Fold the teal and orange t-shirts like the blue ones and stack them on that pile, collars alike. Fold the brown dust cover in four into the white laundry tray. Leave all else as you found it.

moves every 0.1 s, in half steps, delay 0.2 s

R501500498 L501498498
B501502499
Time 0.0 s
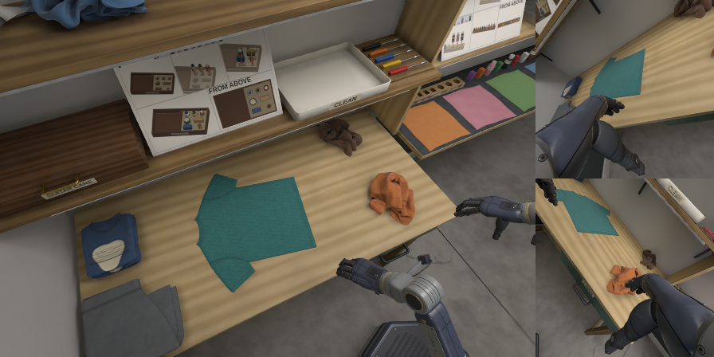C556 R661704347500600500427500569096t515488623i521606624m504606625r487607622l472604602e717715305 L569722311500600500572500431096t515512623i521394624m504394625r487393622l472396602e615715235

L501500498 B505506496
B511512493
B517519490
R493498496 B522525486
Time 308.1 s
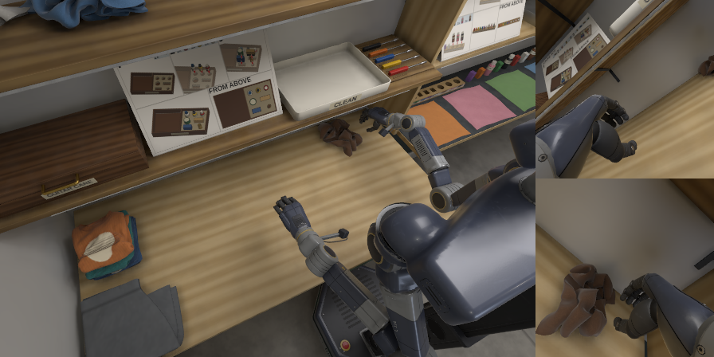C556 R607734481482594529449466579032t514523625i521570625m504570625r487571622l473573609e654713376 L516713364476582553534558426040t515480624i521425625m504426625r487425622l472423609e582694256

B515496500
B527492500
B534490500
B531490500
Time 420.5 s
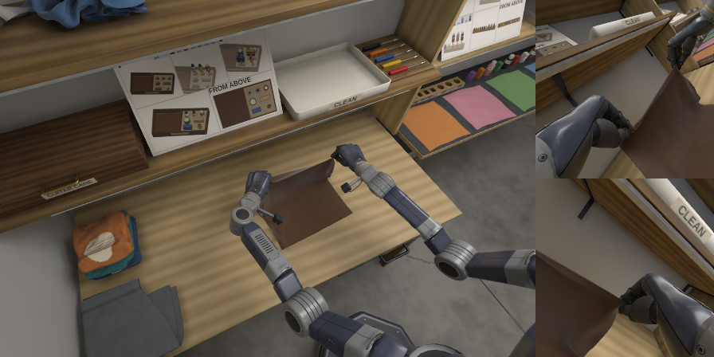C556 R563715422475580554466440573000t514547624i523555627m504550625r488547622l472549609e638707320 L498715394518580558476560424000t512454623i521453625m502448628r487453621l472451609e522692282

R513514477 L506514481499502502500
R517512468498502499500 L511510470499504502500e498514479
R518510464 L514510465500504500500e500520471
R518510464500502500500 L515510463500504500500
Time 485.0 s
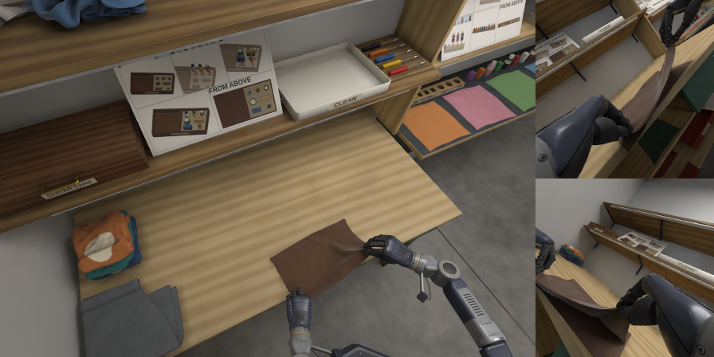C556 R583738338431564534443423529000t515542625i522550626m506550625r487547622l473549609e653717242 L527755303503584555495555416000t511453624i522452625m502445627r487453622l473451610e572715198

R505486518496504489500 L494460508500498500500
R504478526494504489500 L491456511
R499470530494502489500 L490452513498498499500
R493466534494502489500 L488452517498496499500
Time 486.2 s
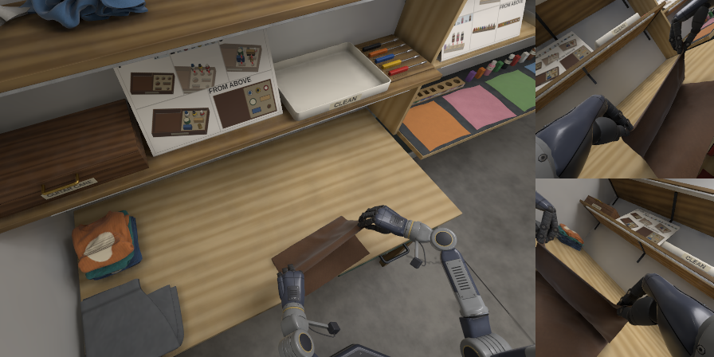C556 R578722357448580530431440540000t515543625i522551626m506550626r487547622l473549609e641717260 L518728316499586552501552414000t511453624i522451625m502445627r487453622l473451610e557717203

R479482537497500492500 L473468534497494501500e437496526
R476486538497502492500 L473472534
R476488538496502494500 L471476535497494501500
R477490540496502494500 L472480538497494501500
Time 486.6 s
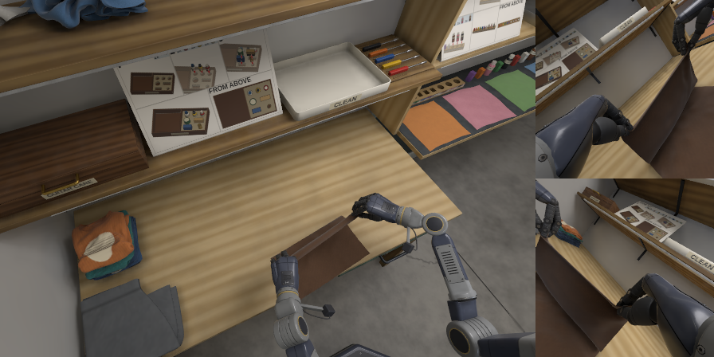C556 R572718365453584528428445542000t515543625i522551626m506550626r487547622l473549609e634714270 L513721324498587550504550413000t511452624i521451625m502445627r487453622l473451610e544717209

R477492540497502492500 L472482538497492501500
R479492537497502492500 L471486535497492501500
R481494533498502495500t505538479 L472488531497494501500
R486496526500502496500 L478492525498494499500
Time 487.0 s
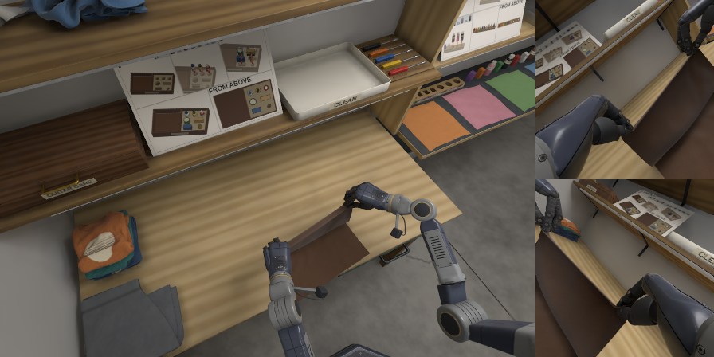C556 R567716374457587525425450545000t515543625i522551626m507550626r487547622l473549609e628709280 L507717332496588548508548413000t511452624i521451625m502445627r487453622l473451610e533714216

R492498518500500496500 L484496517
R497500507 L489498506
hold
hold
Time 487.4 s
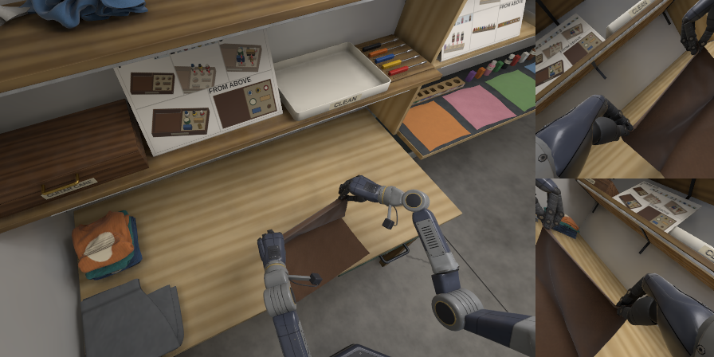C556 R563716379460588524424453546000t515543625i522551626m507550626r487547622l473549609e625705286 L504716338495588546511547412000t511452624i521451625m502445627r487453622l473451610e527712221

R504500500
hold
hold
hold
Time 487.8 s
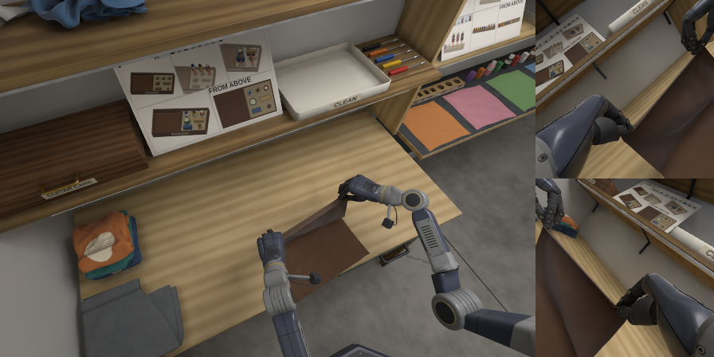C556 R563716379460588524424453546000t515543625i522551626m507550626r487547622l473549609e625705286 L503716338495588547511547412000t511452624i521451625m502445627r487453622l473451610e527711222

B506501500
B517503500
B529505499
B538506499
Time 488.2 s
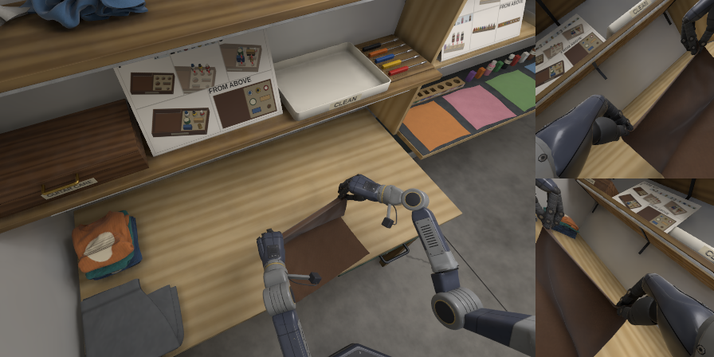C556 R563715380460588525424453546000t515543625i522551626m507550626r487547622l473549609e624705287 L503716338495588547511547412000t511452624i521451625m502445627r487453622l473451610e527712222

B544507499
B546508499
B543508499
B537506499
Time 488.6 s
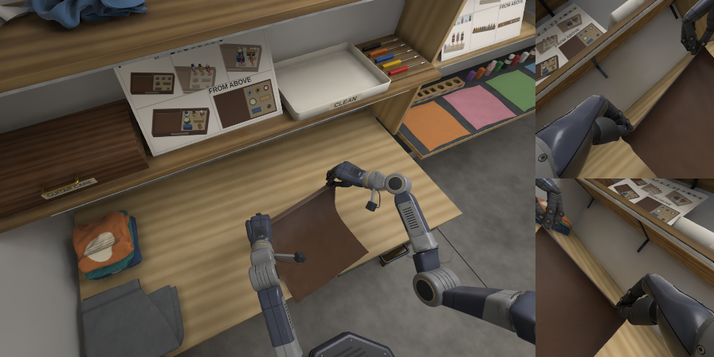C556 R552716396460589524424453546000t515543625i522551626m507550626r488547622l473549609e616705300 L493716355495588547511547412000t511452624i521451625m502445627r487453622l473451610e518711236

B529505500
B518503500
hold
hold
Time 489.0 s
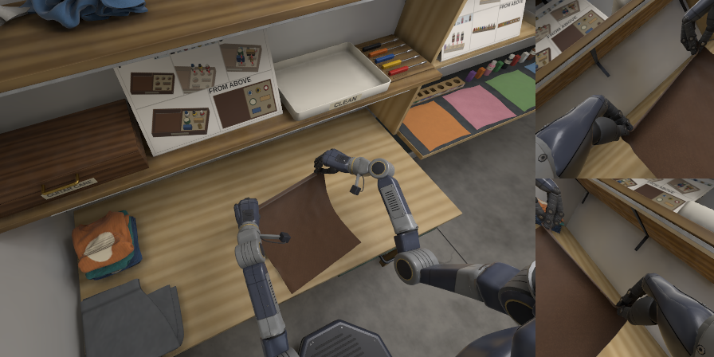C556 R544716408460589524424453546000t515543625i522551626m507550626r487547622l473549609e606705314 L484716367495588547511547412000t511452624i521451625m502445627r487453622l473451610e508712249

hold
hold
hold
hold
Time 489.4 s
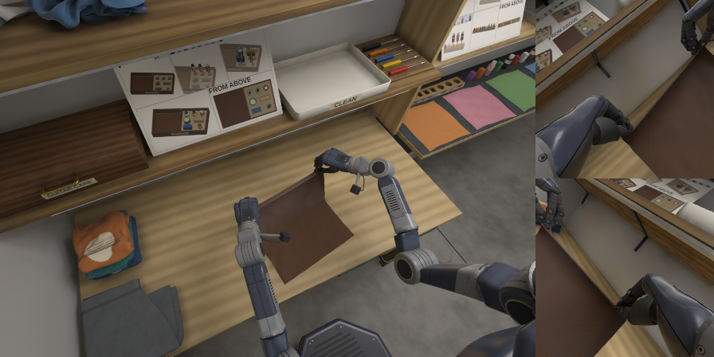C556 R545715408460588525424453546000t515543625i522551626m507550626r488547622l473549609e605705315 L485715367495588547510547412000t511452624i521451625m502445627r487453622l473451610e508712251

L496500498499500502500
L498498495
hold
hold
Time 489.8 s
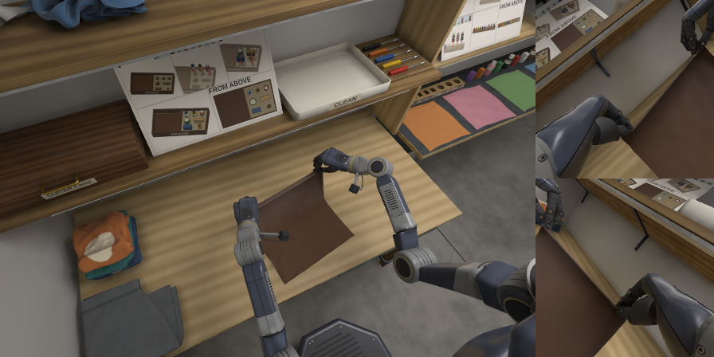C556 R544716409460588525424453546000t515543625i522551626m507550626r488547622l473549609e605705315 L484716368495588546510547412000t511452624i521451625m502445627r487453622l473451610e507711251

R501498498 L501498498500500500500
hold
hold
L499500497
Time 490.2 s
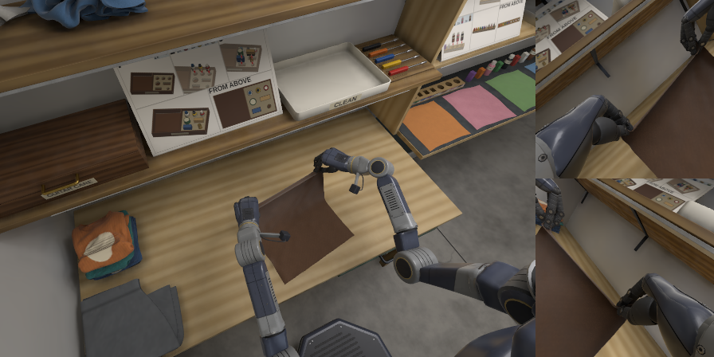C556 R544716408460588525424453546000t515543625i522551626m507550626r488547622l473549609e605705315 L485716368495588547510547412000t511452624i521451625m502445627r487453622l473451610e507711251

hold
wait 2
R506504492 L502502490
R509506484 L507504484
R515508476 L513508475502500501500
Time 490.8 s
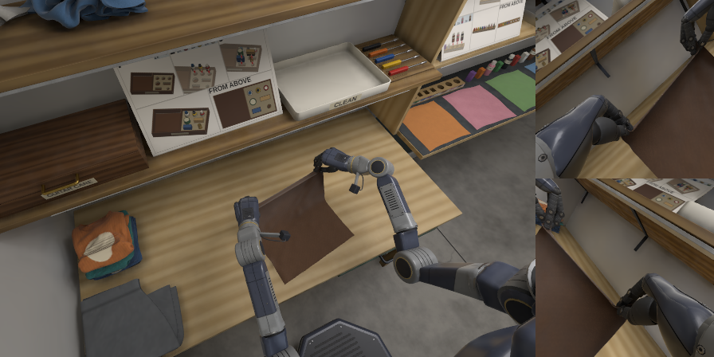C556 R544715408461588525424453546000t515543625i522551626m507550626r488547622l473549609e605705315 L485716368495588547510547412000t511452624i521451625m502445627r487453622l473451610e507711251

R518510471501500503500 L516510470
R522514466 L519512467
R523516464501498503500 L520514465501498503500
R523518464 L523516464
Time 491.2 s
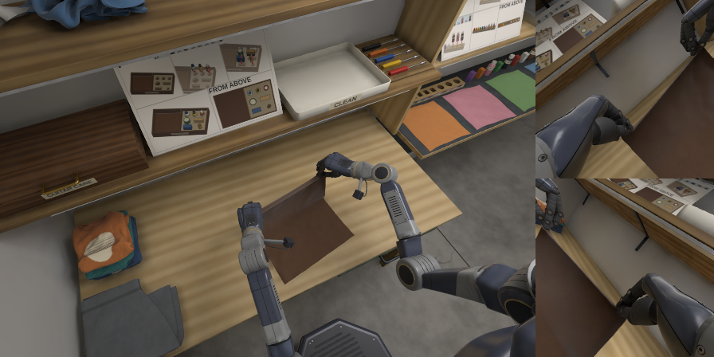C556 R547717403460588525425453546000t515543625i522551626m507550626r488547622l473549609e607708311 L488717363495588548510548413000t511452624i521451625m502445627r487453622l473451610e512714247

R523520464 L523516464502500501500
R523520464 L521518463
R523520464502500501500 L520520465
R521520463501500503500 L520518465502500501500
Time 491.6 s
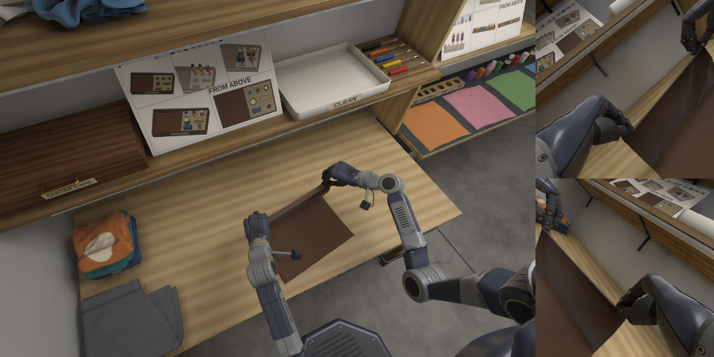C556 R552721396459588525425452545000t515543625i522551626m507550626r488547622l473549609e612712304 L493721355494587549511549413000t511452624i521451625m502445627r487453622l473451610e521717241

R522522466 L520520465
R522524466502498501500 L522522466
R522526466 L521522468
R522524466 L519522467502500501500
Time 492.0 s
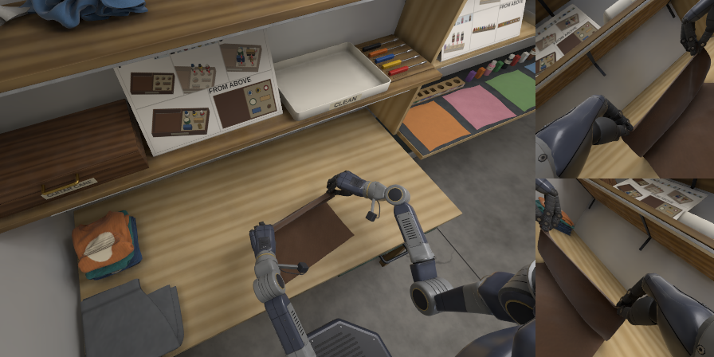C556 R556725389458587526426450545000t515543625i522551626m507550626r488547622l473549609e616715296 L497726348494587549511550414000t511452624i521451625m502445627r487453622l473451610e532718234

R521524468501500503500 L519522467
R518526469 L519524467
R518526469 L518524469503500499500
R519526471 L518526471
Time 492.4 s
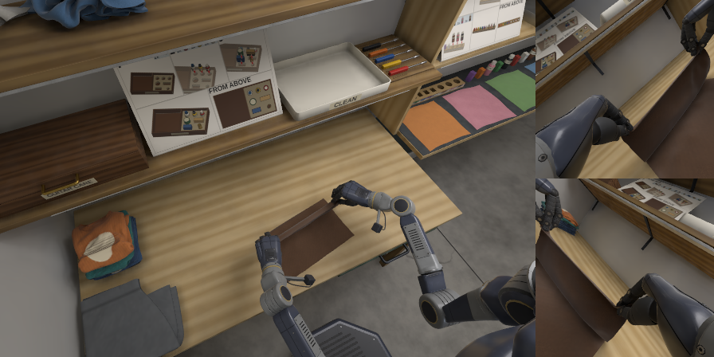C556 R560730383457586527426449545000t515543625i522551626m507550626r488547622l473549609e621717288 L501730342493586550510551414000t511452624i521451625m502445627r487453622l473451610e543717229

R519530471 L518528471
R517530472502500501500 L515530472
R516530474501500503500 L517530472e534488487
R517530472 L517530472502502501500e534486487
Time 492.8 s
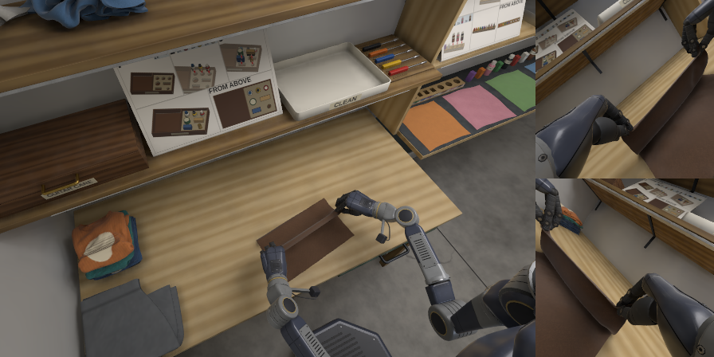C556 R564737377456586527426449544000t515543625i522551626m507550626r488547622l473549609e626718281 L506737335494586551511552415000t511452624i521451625m502445627r487453622l473451610e552714224

R519530473 L517530472
R516530474 L517530472
R516530474502500501500 L517530472e513490475
R515528476 L513528475502500501500e504492471
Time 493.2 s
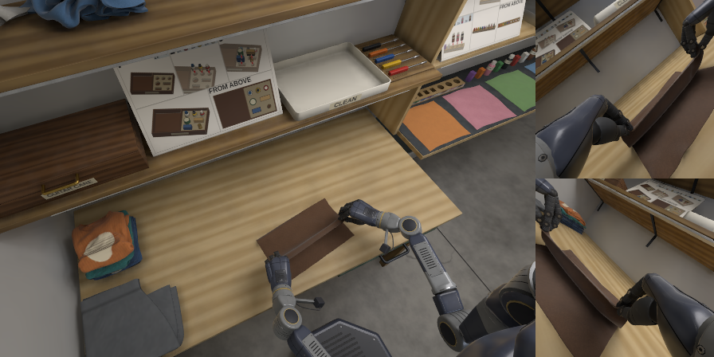C556 R568744371455585527427448544000t515543625i522551626m507550626r488547622l473549609e630717275 L509744329494585552510552415000t511452624i521451625m502445627r487453622l473451610e559711221

R512526479 L513526477e504492477
R509520484 L510520483
R508512488 L506514487
R506506492 L503506493
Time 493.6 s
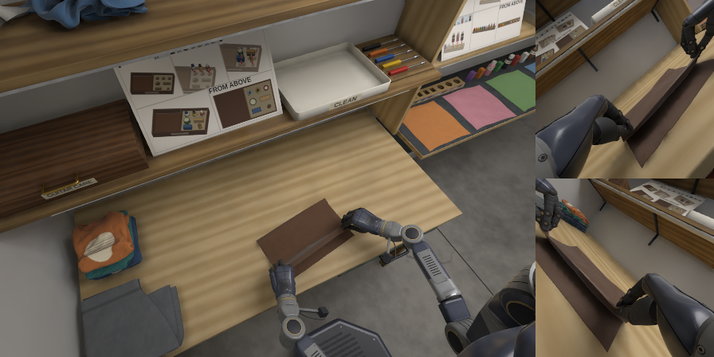C556 R571750366455585528427447544000t515543625i522551626m507550626r488547622l473549609e634717270 L512750325494585553510553416000t511452624i521452625m502445627r487453622l473451610e562709216

hold
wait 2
R501500498 L502500496
R502504495501500503500 L502504495502500501500
R505506494 L504506491503500499500
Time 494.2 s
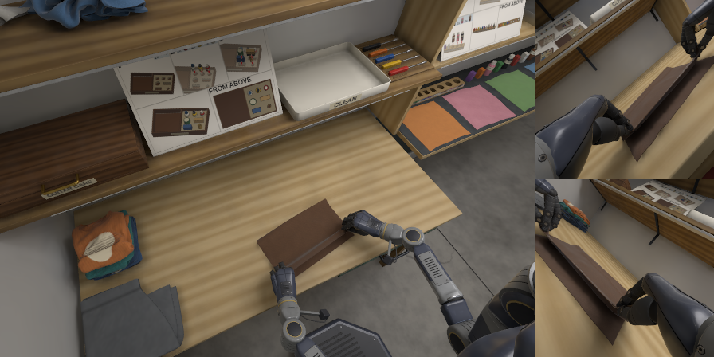C556 R572752365455585527427447544000t515543625i522551626m507550626r487547622l473549609e635717269 L513752324494585552510553416000t511452624i521451625m502445627r487453622l473451610e562709215

R506508492501500503500 L505508489503500499500
R507508490503500503500 L505510489504500502500
R507508490 L504508491504498502500e497498488
R504508491501500503500 L503506493
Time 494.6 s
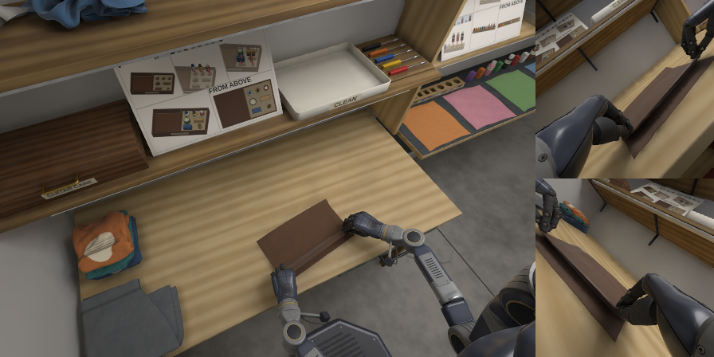C556 R572753364454584528428446543000t515543625i522551626m507550626r488547622l473549609e635716268 L514753322494584554510554416000t511452624i521452625m502445627r487453622l473451610e563708214

R502504495 L501504492503500499500
R502502496 L501502494
hold
L501500498
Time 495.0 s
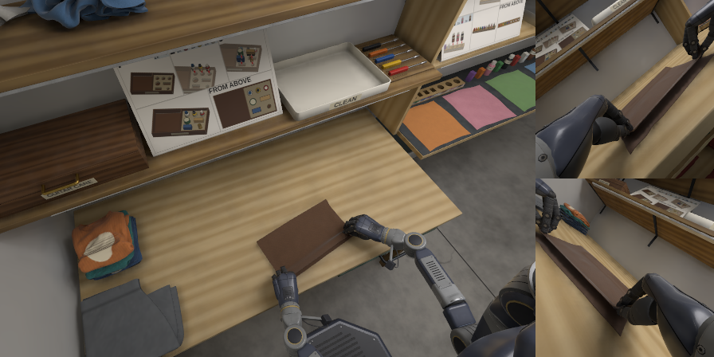C556 R573755363452583529429444543000t515543625i522551626m507550626r488547622l473549609e636716266 L514754321493583556510556418000t511452624i521452625m502445627r487453622l473451610e563707212

hold
Lt509463480i498518491m503516492
R500498500t503527487i498485493m498494496r500504500l499504500 L500498500t508475487i498511494m503510494r500495500l499496500
R497496501t501504496i500502499m499505498r499514501l499510500 L499496502t505500498i500496499m502499497r500488500l499490500
R497496503t499488500i499512500m498512500r500516500l500516500 L498496504t505514501i501487501m501493498r500486500l500484500
R497496503t499485500i498514500m499513500 L500496504t506519501i502484501m501494498r501491500l500487500
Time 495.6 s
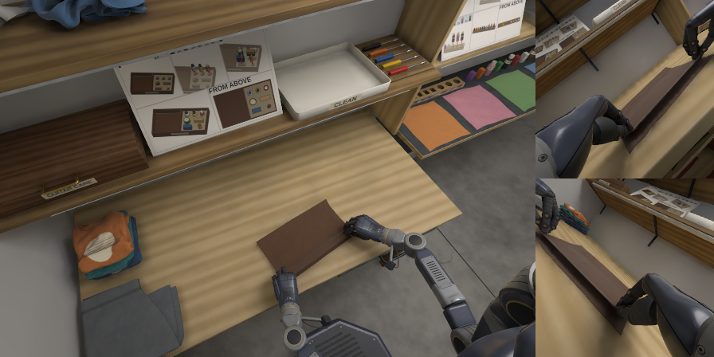C556 R573755363452583529429444543000t516543625i522551626m506551626r488548622l473550609e636716266 L515755321494583556510556418000t510452624i520451625m503444628r487452622l473450610e563707212

R497496501t499485501i498512499m499510501r501506499 L501496503t507520501i501485501m501494499r500492500l501493500
R496496498t500494500i499504499m500504500l500503500 L501496503t502510500i500494500m500497500l500497500
R496496498t500499500r500501500 L500496500t500502500i499500500r500497500
Ri500498500m500499500 Lm500501500
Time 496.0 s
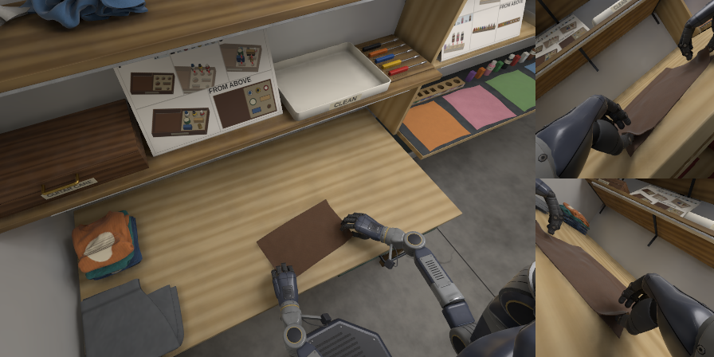C556 R572754364452583529429444543020t515530624i521565626m504564625r488564622l473566609e636716267 L514754322493583556511556418018t515469624i521435626m504436625r488438622l472434610e562708213

Rt500501500 Li500502500m500501500
Lt499499500
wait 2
R505498494 L503500493
R509498489 L506498487
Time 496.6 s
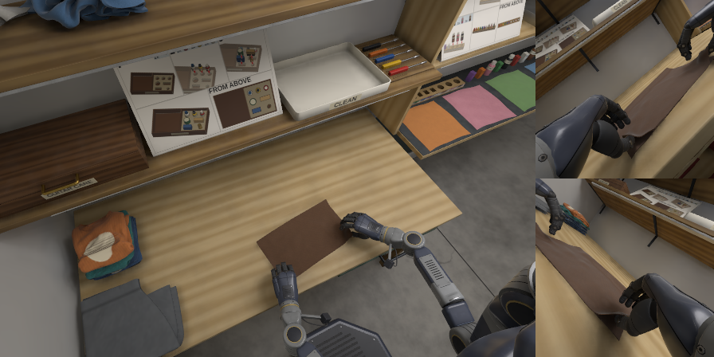C556 R572754364452583529429444543020t515529624i521564625m504564625r488565622l472567609e636716267 L514754322493583556510556418020t515471624i521436626m504436625r488435622l472433610e562708213

R513498486 L507496484
R515496482 L509496480499502502500
R517494481 L511494476
R517492481 L509492475e506486476
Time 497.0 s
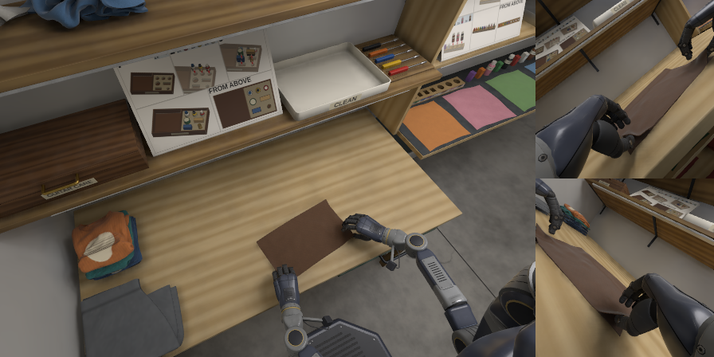C556 R574754362452583529429444543020t515529624i521564625m504564625r488565622l472567609e637716265 L515753320493583556510556418020t515471624i521436626m504436625r488435622l472433610e564707211

R517486481 L509486475e500486471
R515480481 L508482477e503484473
R513478486501502498500 L506478483
R508476493 L503478488498500499500
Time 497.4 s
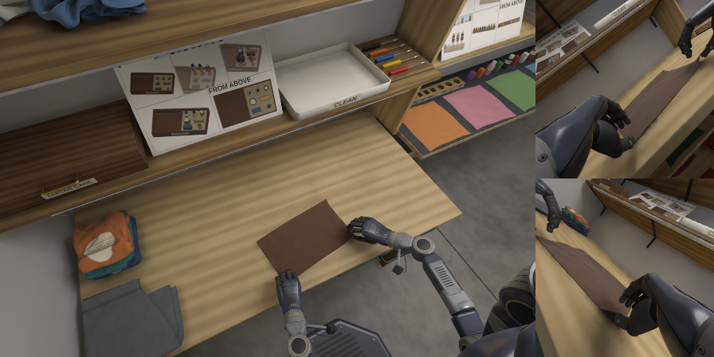C556 R578751358452583529429444543020t515529624i521564625m504564625r488565622l472567609e639715261 L518751315493583555509556418020t515471624i521436626m504436625r488435622l472433610e565704207

R504476495497502497500 L502476495496504500500
R501476498495504496500 L500476500494506499500
R497476501496506494500 L497474501492504499500
R497474501496506494500 L496474500492504499500
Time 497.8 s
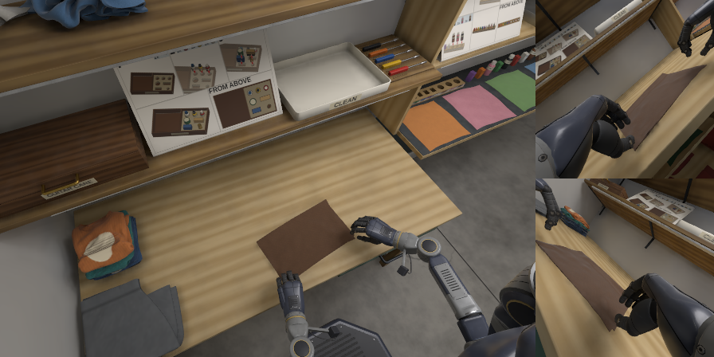C556 R580746356454584529429446545020t515529624i521564625m504564625r488565622l472567609e641713258 L518746313494584554508554416020t515471624i521436626m504436625r488435622l472433610e566702204

R499474502496504494500 L497476503494506499500
R498476504496504494500 L497478503494504499500
R498482504497504497500 L497482501494502499500
R498486504499502497500 L497486501496502500500
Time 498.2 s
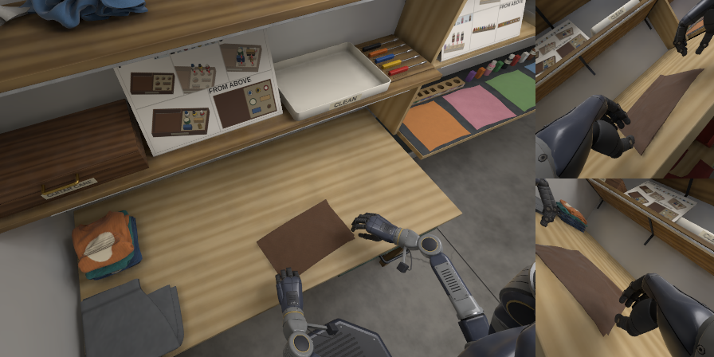C556 R579742357459587528428450549020t515529624i521564625m504564625r488565622l472567609e641713258 L518742313497587550506550413020t515471624i521436626m504436625r488435622l472433610e565703205

hold
hold
hold
B501503496
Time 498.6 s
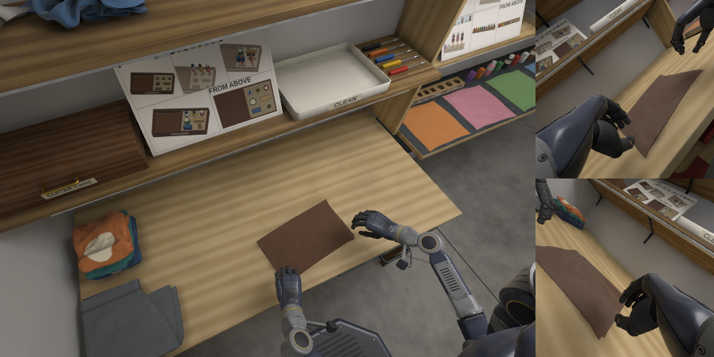C556 R579739358461588528428453551020t515529624i521564625m504564625r488565622l472567609e640714259 L517739314497588547504547412020t515471624i521436626m504436625r488435622l472433610e565704207

B503511485
B506521470
B510531455
R491498496 B513540443
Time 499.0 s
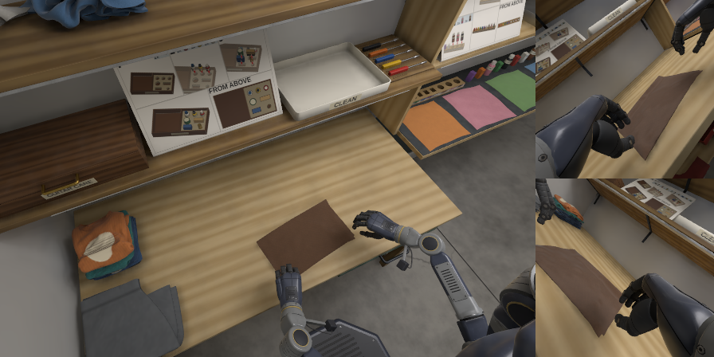C556 R581739358462588529430452553020t515529624i521564625m504564625r488565622l472567609e639714258 L517738316498588547501547412020t515471624i521436626m504436625r488435622l472433610e562704207

B515546436
B515547432
B515546433
B514543438
